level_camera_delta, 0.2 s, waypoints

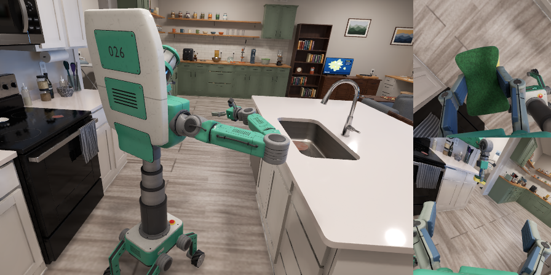R 100 386 1348, -63 7 77, 74 -26 63, 116. L -274 469 1819, 17 95 26, 83 0 -56, 42. Base. Camera 624, 2 39 92, 100 -4 0

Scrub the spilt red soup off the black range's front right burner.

R498500502500500500500 L498501502500499499499 B517503524
